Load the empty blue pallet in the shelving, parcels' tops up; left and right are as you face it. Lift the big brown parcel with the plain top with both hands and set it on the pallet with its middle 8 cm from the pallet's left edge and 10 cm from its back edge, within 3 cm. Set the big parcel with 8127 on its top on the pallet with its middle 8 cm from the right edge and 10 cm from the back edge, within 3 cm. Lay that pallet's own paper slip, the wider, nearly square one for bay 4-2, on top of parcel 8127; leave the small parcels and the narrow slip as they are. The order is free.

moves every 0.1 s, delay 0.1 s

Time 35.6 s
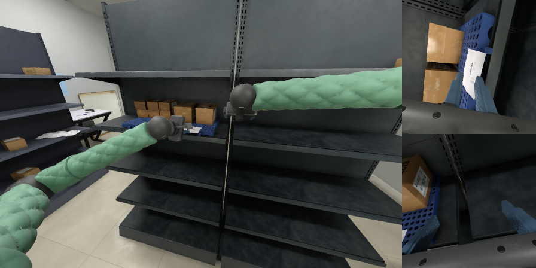C523 R546546410520553582597500476110e644505302 L484562414540532586486595471021e350594336

L501509498504501498500
L501502499
hold
hold
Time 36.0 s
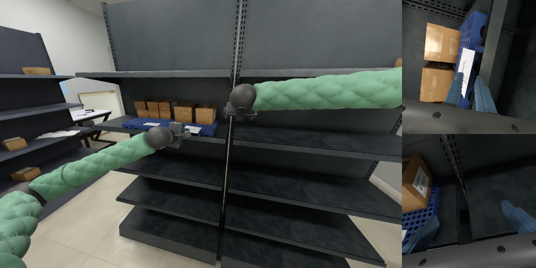C523 R546546410520553582597500476110e644505301 L483567413542524588490597478021e347597333

L503498506
L504499512
R501499499 L505500515
Re496500504 L505499514
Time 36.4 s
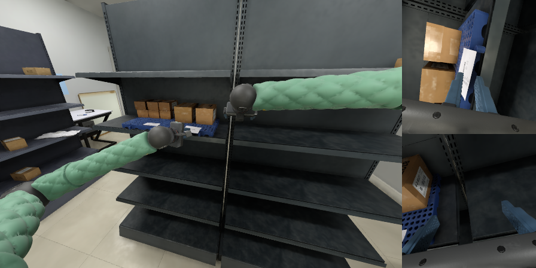C523 R546546410520553582597500476110e644505302 L484567416542524588490597478021e348598334

L504498512
L503498509
L502499504
hold
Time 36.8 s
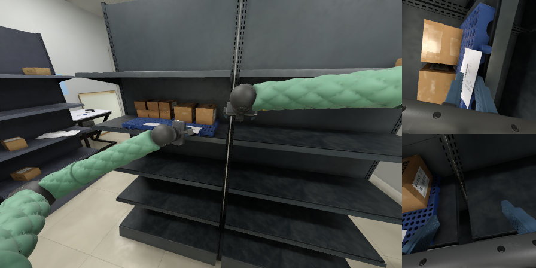C523 R546546410520553582597500476110e644504301 L485568421542524588489597478021e351599336

hold
L501498499500499500479
hold
L501498499500500500500
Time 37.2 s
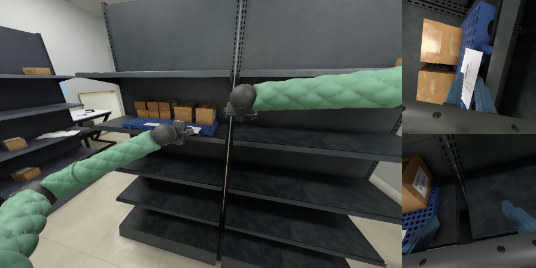C523 R546546410520553582597500476110e644504301 L485568422541524588490597478009e352599336

hold
L500499498
hold
hold
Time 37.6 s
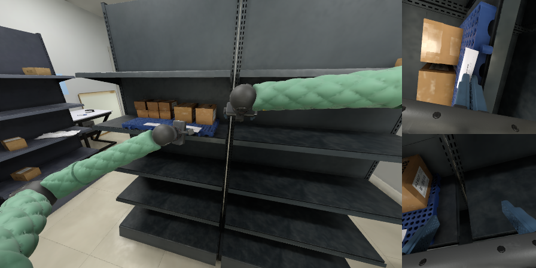C523 R546546410520553582597500476110e644504301 L485568421541524588490597478002e351599336

hold
L501489498
L502479498
L506469501500499500500e513489516
L512463505
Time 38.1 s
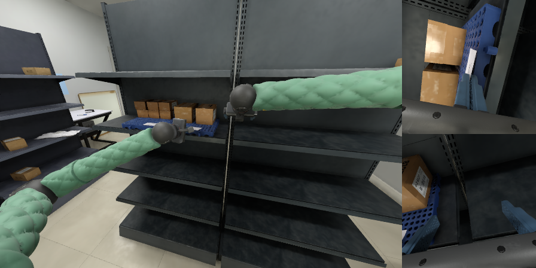C523 R546546410520553582597500476110e644504301 L485564421541524588490597478002e352598337

L517459509500498500500
L519461512500497500500
L521461513501497500500
L520462513501498500500
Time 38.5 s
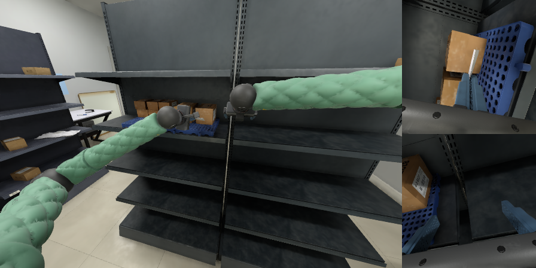C523 R546546410520553582597500476110e644504301 L491548425539525589490597477002e362592348

L519464515500498500500
L519467520500498500500
L517480529
L514491537
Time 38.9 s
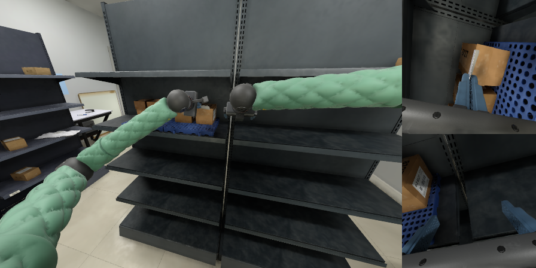C523 R546546410520553582597500476110e644504301 L499534433536525590491597477002e375586358

L511497540
L510498540
L510499536500500500500
L509500531499499501500
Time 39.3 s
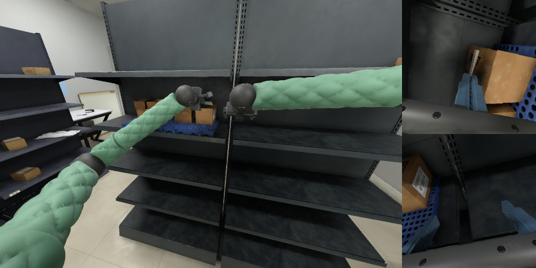C523 R546546410520553582597500476110e643504301 L504533449536525590491597477002e384585363

L507503523498500501500
L505506517497500501500
L503506512497500501500
L504505508497500502514
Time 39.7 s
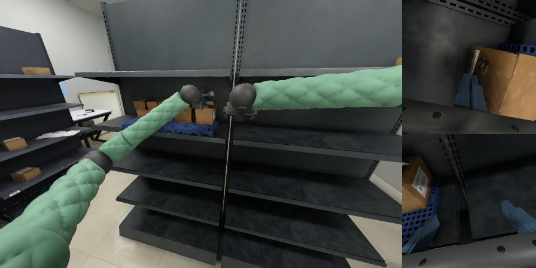C523 R546546410520553582597500476110e643504301 L506535460535528589490596474002e389584365

L503502503498500501500
hold
L500498499
hold
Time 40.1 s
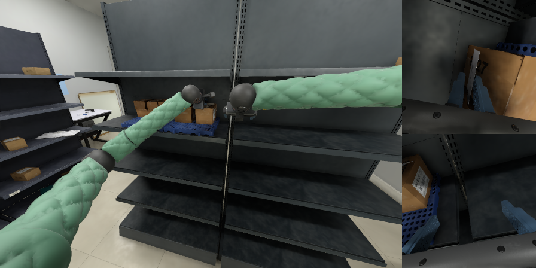C523 R546546410520553582597500476110e643504301 L507536463535531588489595471016e391583366

hold
hold
L496497479
L491496459
